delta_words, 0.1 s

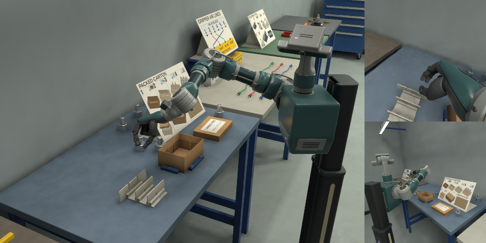R -144 680 1233, -28 91 -31, -88 -11 47, 14, tips 16 32 123, 23 60 125, 6 63 125, -10 40 65, -21 39 59. Base. Camera 878, 0 43 90, 100 0 0

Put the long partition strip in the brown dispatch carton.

R left 18 down 33 near 5 tipaway 0 close 1t500501500i500501500m500500500r500500500l500500500 B500500500
